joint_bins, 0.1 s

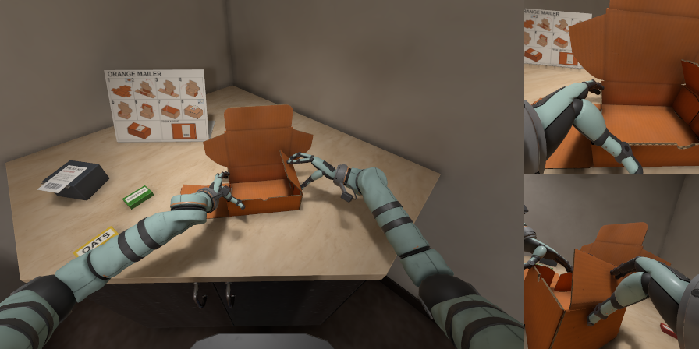R joints 33 27 -12 77 124 -59 -32, 557 -109 102, 12 79 -60, 60 42 68, 78, tips 13 -6 104, 18 84 106, 4 85 105. L joints 33 38 -42 112 28 -67 126, 518 76 68, 33 -68 -65, -91 -42 -2, 81, tips 13 31 88, 18 -110 90, 4 -111 91. Torso joints 319. Base. Head 0 41. Camera 101 -1 543, 72 0 -70, 0 -100 0

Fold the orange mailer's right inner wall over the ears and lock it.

133 131 123 125 127 123 131 224 128 128 128 128 128 128 128 127 128 128 128 128 128 128 128 128 255 128 128 128 128 128 128 128 128 128 128 128 128 128 128 128
